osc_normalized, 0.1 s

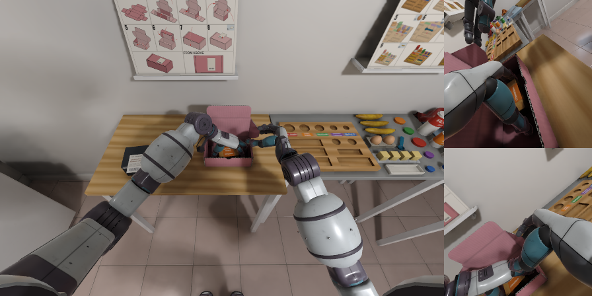R 621 -140 177, 55 70 -46, 76 -64 -6, 70, tips 21 13 154, 30 100 154, 5 107 155. L 635 -30 20, 7 -2 -100, -10 99 -3, 119, tips 22 13 152, 30 -130 154, 6 -131 155. Base. Head 0 52. Camera 130 0 719, 62 0 -79, 0 -100 0

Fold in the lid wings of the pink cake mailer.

[0.000, 0.000, 0.000, 0.000, 0.000, 0.000, -0.22, 0.000, 0.000, 0.000, 0.000, 0.009, 0.000, 0.000, 0.000, 0.000, 0.000, 0.000, 0.000, 0.000, 0.000, 0.000, -0.83, 0.000, 0.000, 0.000, 0.000, 0.000, 0.000, 0.000, 0.000, 0.000, 0.000, 0.000, 0.000, 0.000, 0.000]
